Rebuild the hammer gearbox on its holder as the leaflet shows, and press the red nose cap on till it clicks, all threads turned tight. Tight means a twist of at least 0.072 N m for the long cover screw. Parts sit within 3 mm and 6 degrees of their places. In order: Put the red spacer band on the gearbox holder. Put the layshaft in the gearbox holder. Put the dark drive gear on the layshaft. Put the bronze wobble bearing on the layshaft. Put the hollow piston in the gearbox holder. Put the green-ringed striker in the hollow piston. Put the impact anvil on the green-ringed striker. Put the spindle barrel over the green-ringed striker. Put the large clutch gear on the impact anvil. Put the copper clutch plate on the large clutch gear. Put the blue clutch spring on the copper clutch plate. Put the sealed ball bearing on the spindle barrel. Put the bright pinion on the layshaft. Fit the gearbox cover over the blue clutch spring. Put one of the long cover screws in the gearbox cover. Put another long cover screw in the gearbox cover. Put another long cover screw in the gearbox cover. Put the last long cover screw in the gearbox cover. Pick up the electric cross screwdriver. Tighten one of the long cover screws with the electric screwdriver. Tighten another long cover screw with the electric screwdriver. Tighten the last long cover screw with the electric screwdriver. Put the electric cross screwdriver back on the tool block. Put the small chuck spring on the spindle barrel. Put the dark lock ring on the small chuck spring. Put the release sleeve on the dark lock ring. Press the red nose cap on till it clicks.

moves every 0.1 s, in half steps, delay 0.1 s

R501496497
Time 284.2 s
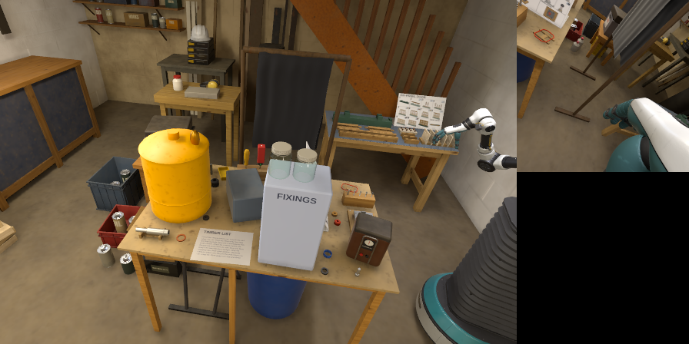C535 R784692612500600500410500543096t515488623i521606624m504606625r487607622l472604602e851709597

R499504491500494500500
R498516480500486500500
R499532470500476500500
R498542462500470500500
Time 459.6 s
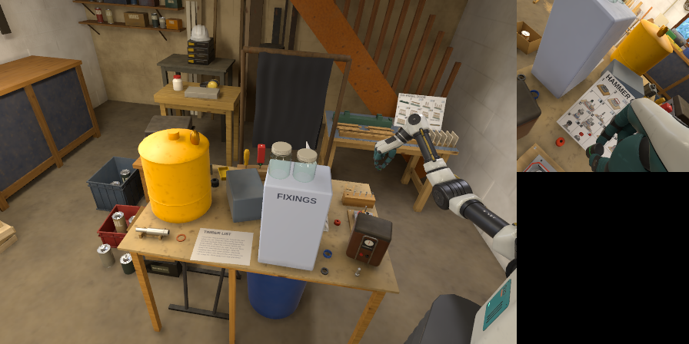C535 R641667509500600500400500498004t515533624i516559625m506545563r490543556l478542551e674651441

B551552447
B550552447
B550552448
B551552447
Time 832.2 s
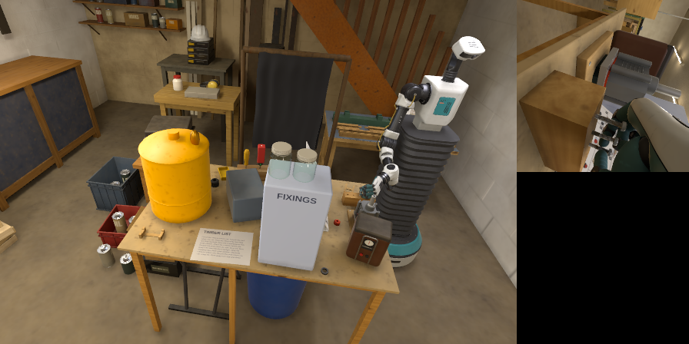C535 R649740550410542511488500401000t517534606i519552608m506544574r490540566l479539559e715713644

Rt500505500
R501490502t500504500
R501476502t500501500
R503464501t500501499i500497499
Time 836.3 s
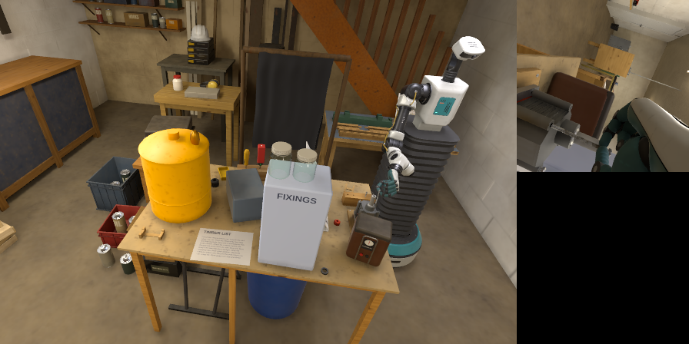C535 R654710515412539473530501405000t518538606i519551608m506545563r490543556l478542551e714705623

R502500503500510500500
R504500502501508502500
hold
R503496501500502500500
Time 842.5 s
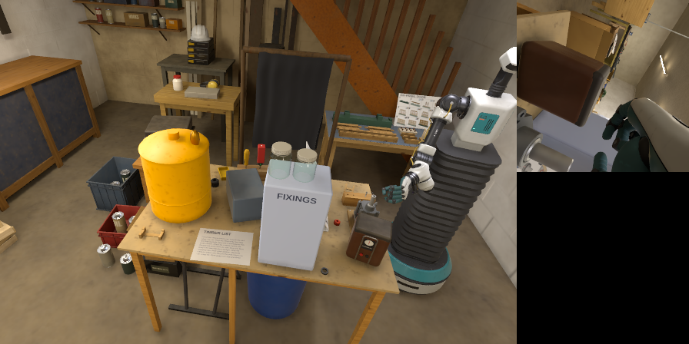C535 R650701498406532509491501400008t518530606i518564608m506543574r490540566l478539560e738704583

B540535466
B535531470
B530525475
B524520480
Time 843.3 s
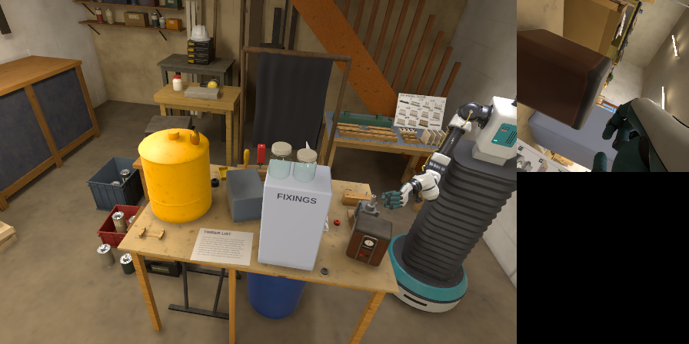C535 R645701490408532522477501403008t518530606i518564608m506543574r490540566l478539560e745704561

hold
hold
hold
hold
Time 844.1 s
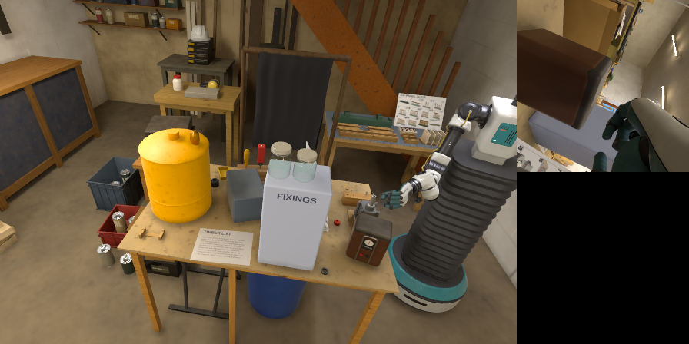C535 R645701491408532521478501403008t518530606i518564608m506543574r490540566l478539560e745704561

R509486523500502500500t500499500i500501500
R513476548499502498500
R517472576498504497500
R520472593498506497500
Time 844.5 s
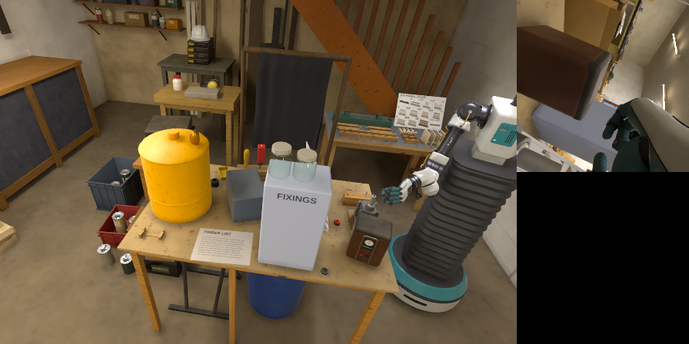C535 R647698497408533522477500403009t518530606i518565608m506543574r490540566l478539560e745705564

R524480602500506496500
R526490606500506496500
R524502607498506497500
R523512605498508497500
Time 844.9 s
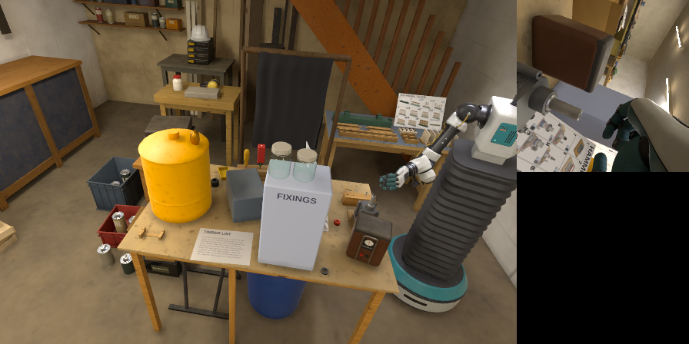C535 R651696519410536525473500404009t518530606i518565608m506543574r490540566l478539560e743709583

R522530596500508496500
R521550585500508496500
R516572570500508496500
R514584555498506497500
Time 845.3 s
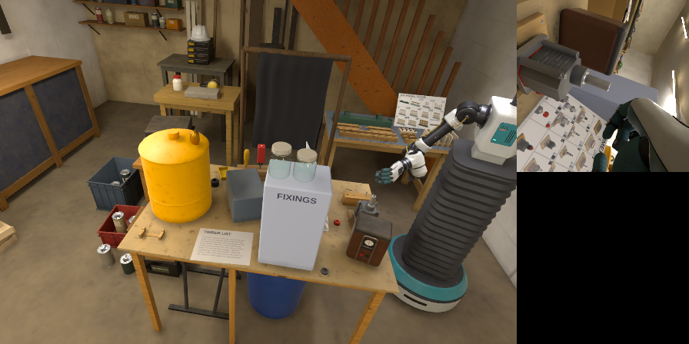C535 R655704538412539529469500405009t518530606i518565608m506543574r490540566l478539560e741706610

R511594542500506496500
R509596534500506496500
R505580525
R506558518499504498500
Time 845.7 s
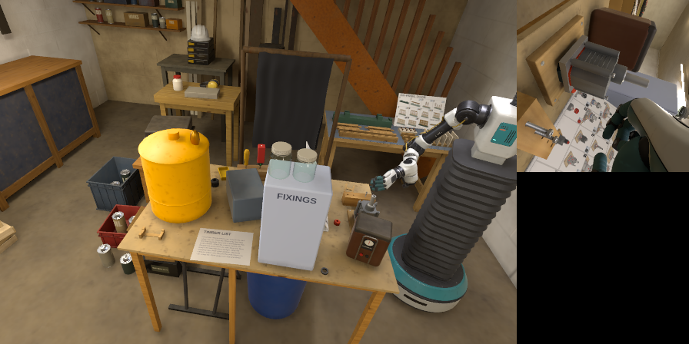C535 R657724547415542532465500406009t518530606i518565608m506543574r490540566l478539560e747705621

R503532510
hold
hold
hold
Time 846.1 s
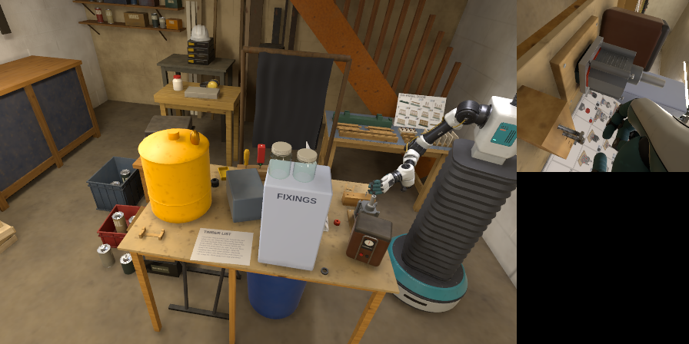C535 R657730549416542533463500407009t518530606i518565608m506543574r490540566l478539560e749706622

hold
hold
R501496497
hold
R501498497
R501498497
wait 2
R502512499
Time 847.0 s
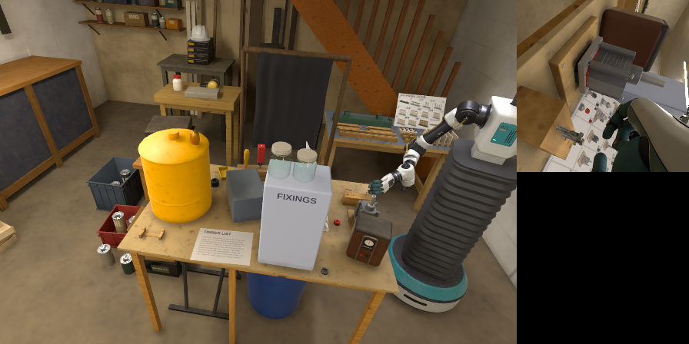C535 R657730549416542533463500407009t518530606i518565608m506543574r490540566l478539560e749706621

R502524499
R502532499
R501530497
R501528497500498500500
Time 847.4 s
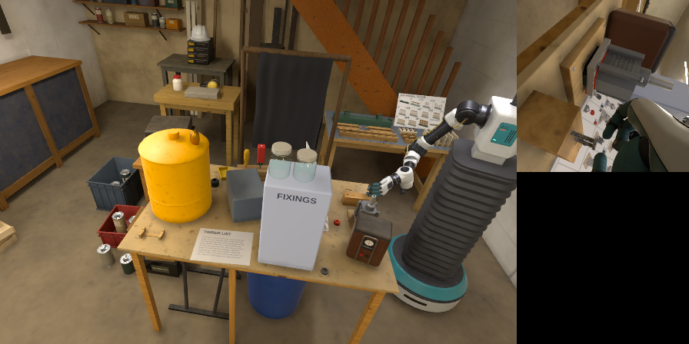C535 R657735549416542533463500407009t518530606i518565608m506543574r490540566l478539560e750707620

R502524499
R502514499
hold
hold
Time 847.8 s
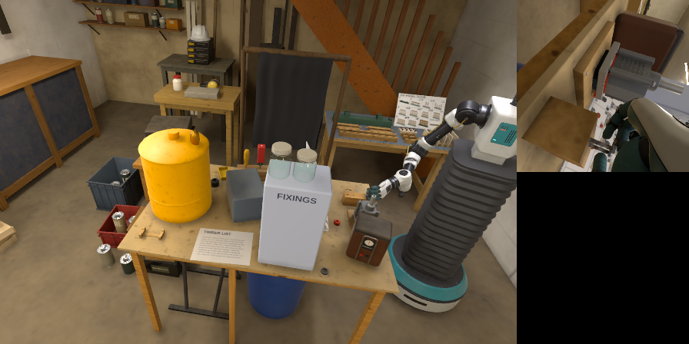C535 R657740549415542533464500407009t518530606i518565608m506543574r490540566l478539560e752708619

hold
Rt500505500i500495500
hold
Ri500495500
Ri501495500
Ri501495500
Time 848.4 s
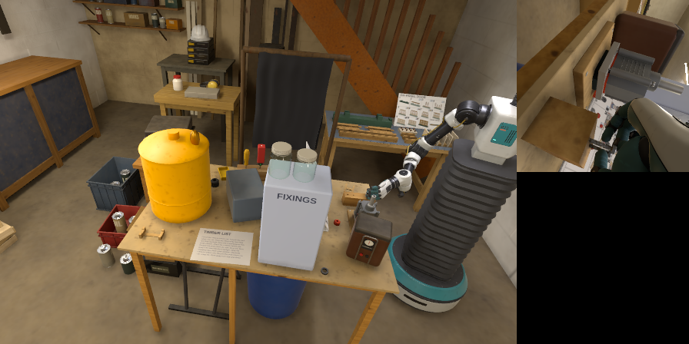C535 R657740549415542533464500407003t518534606i518560608m506543574r490540566l478539560e752708619

Rt500497501i501495500
Rt500496500i500495499
Rt500499500i500499499
Rt500504498i500498498m500500498r500500499l501500499
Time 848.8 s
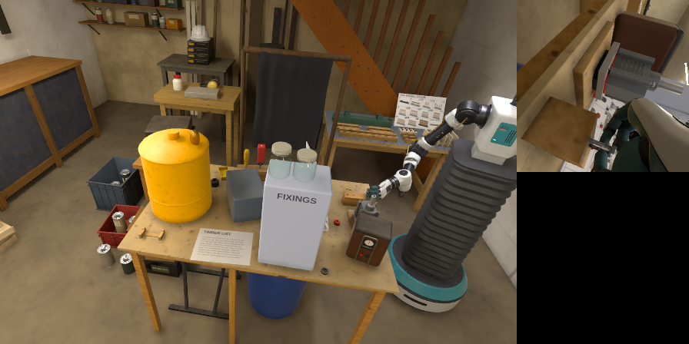C535 R657740549415542533464500407001t518532606i519554608m506543574r490540566l478539560e752708619

Rt500504500i500497500m500501500r500500501l501500500
Rt500504501r500500501
Rt500504501m500500501
R502490499t500504500
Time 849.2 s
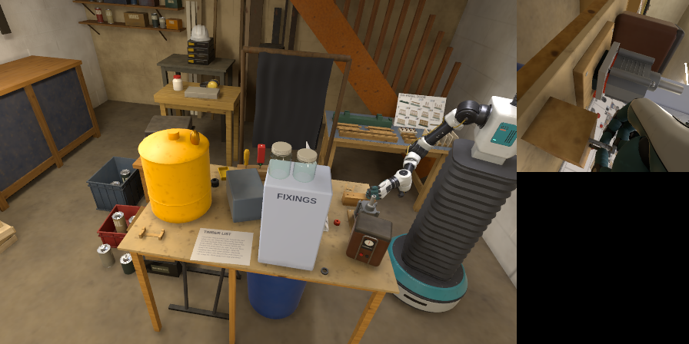C535 R657740549415542533464500407000t518536606i519552608m507544574r490540566l479539559e752708619

R502476499t500500499
R502464499t500502498i501496498m500500499r500500498l500500499
R502456499t500504497i501494496m500500497r500500497l500500497
R502456499r500500497
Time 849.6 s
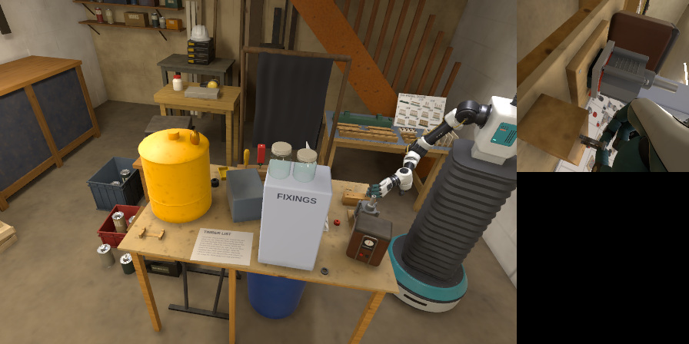C535 R657736549415542532464500407000t518537606i519551608m507543574r490540566l479539559e751707620

R502460499t500506497i501494496m500500497r500500497l501500497
R501472497m500500497r500500497l501501497
R501486497m500500497r500500497
Rt501506497m500500497r500500497l500500498
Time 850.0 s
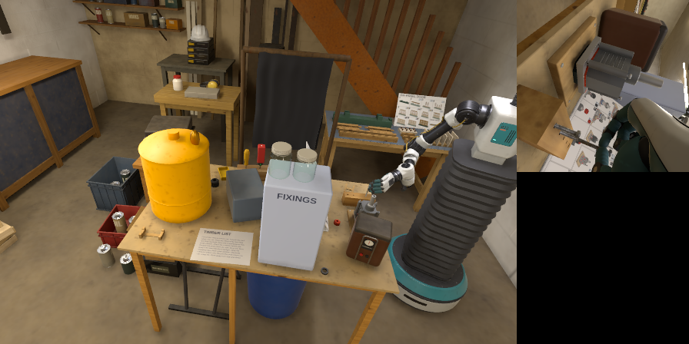C535 R657729549415542532464500407000t517537606i519551608m507544570r490540562l479539555e748705622

Rm500500497r500500497l500500498
hold
Rm500500497r500501498l500501498
hold
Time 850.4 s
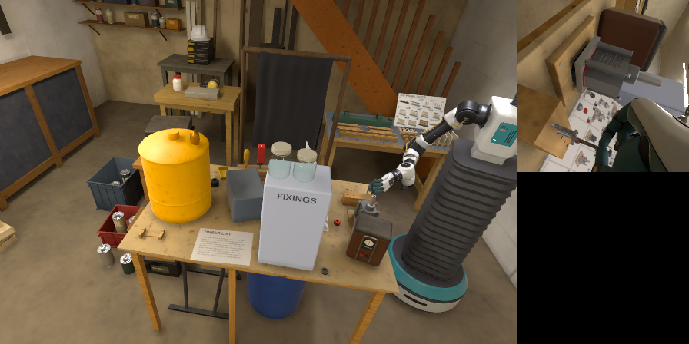C535 R657728549415542533464500407000t518537606i519551608m507544567r491540558l479540553e748705622

R502486499
R502466499m500501498r499501499l500501499
R501442490501498502500
R499424475502496503500
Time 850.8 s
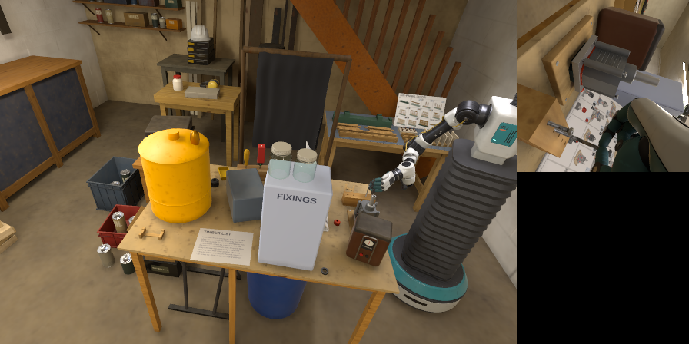C535 R657726549415542532464500407000t518537606i519551608m507544564r490541557l479541551e747704623

R497414460502492503500r500502499l500501500
R498414445502490503500
R495426429501490506500
R494450413501488506500
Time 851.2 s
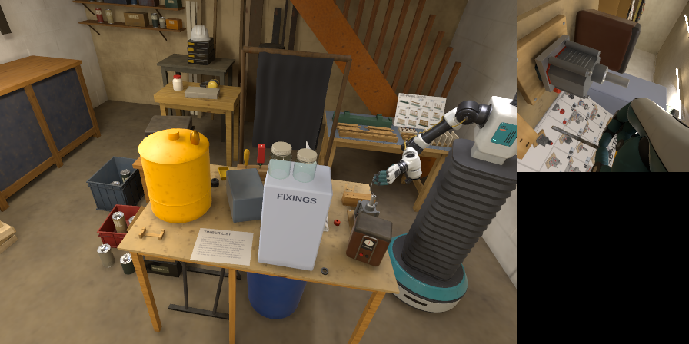C535 R656709542413540528469500405000t518537606i519551608m507545563r490543556l478542551e742704618

R494474401501488506500
R493488395501488506500
R491500396501488506500
R491510396501488506500
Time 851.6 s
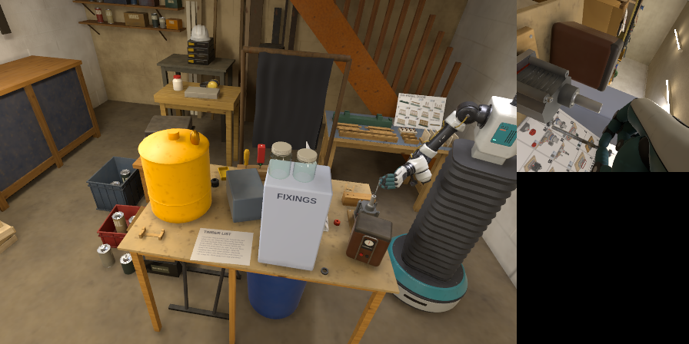C535 R655703522409536522476500403000t518537606i519551608m507545563r490543556l478542551e746711594

R493518411501490506500
R497524432500492504500
R499520459499494503500
R501508483
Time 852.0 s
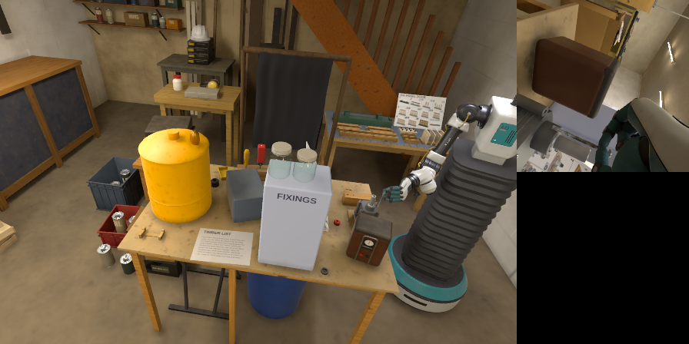C535 R653706503407532516483501401000t518537606i519551608m507545563r490543556l478542551e750711576

hold
R504496502500498500500
hold
hold
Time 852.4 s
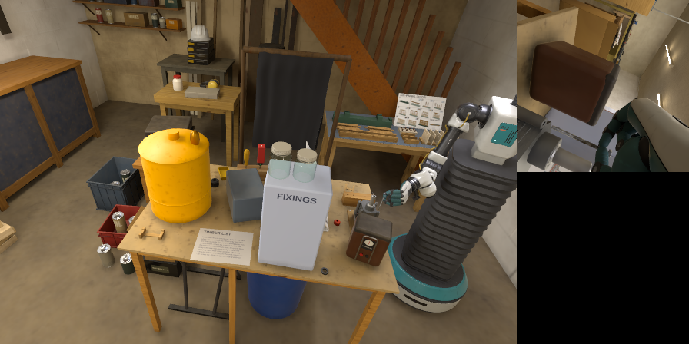C535 R653708501406532515485500401000t518537606i519551608m507545563r490543556l478542551e750710575

hold
hold
R502496503
hold
hold
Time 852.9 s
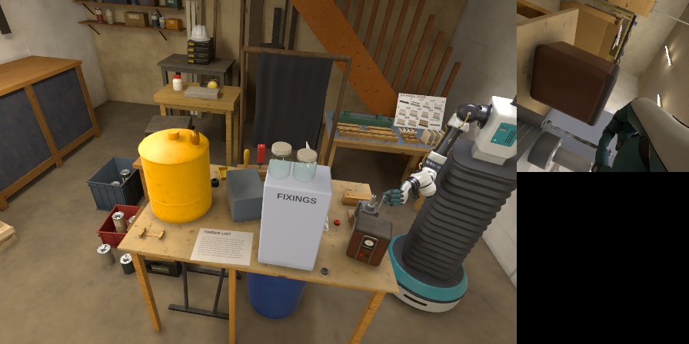C535 R653708501406532514485500401000t518537606i519551608m507545563r490543556l478542551e750711575

hold
R508502502
R514508503
R513508502500496500500
R507504500500492500500
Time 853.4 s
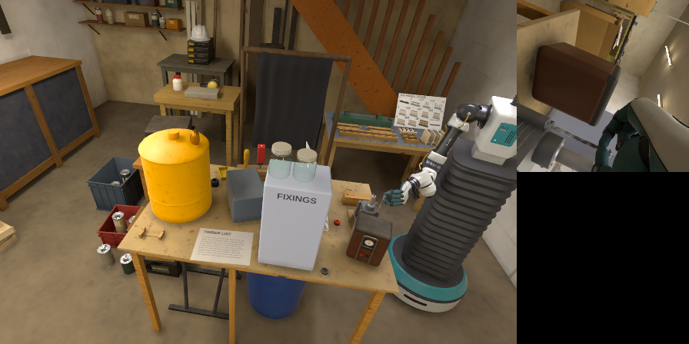C535 R654709501406532514485500401000t518537606i519551608m507545563r490543556l478542551e751711576

R503500501501492502500t500505498
R501500502501492502500
R500500500500490500500
R502500499500490500500
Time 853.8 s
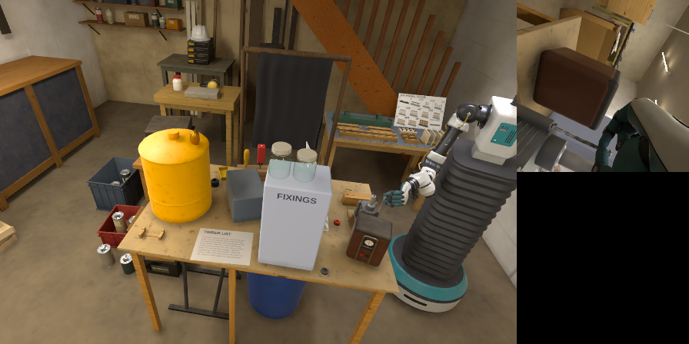C535 R654710501406531509490501400000t518537606i519551608m507545563r490543556l478542551e751711578

R503500501500490500500
R503500501500490500500
R503500501
hold
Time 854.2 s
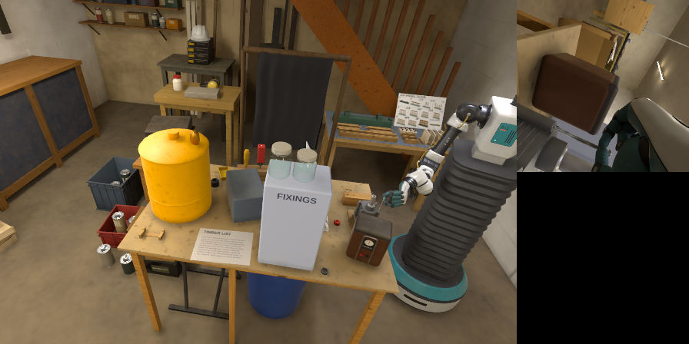C535 R654711501405532502498501400000t518537606i519551608m507545563r490543556l478542551e749711582

hold
hold
hold
R500496500502498499500
R500498500502498496500
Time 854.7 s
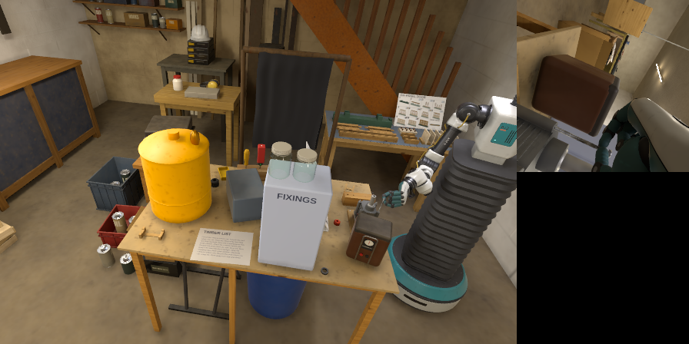C535 R654711501405532501499501400000t518537606i519551608m507545563r490543556l478542551e749711582

R500496500501498495500
R500496500501498495500
R499496498501496495500
R499498498
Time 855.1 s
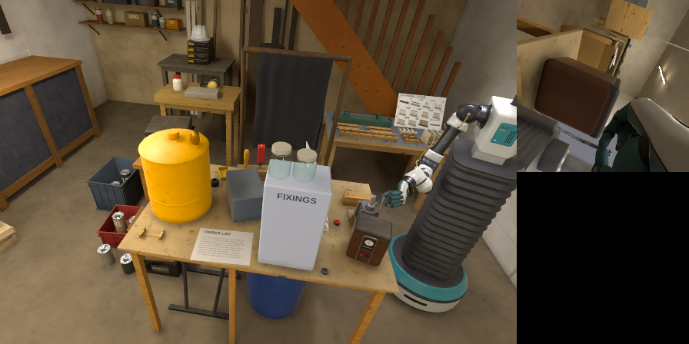C535 R654711501406535500500502400000t518537606i519551608m507545563r490543556l478542551e748711582

R500504500501498497500
R501512502501498497500
R501524502
R502534499
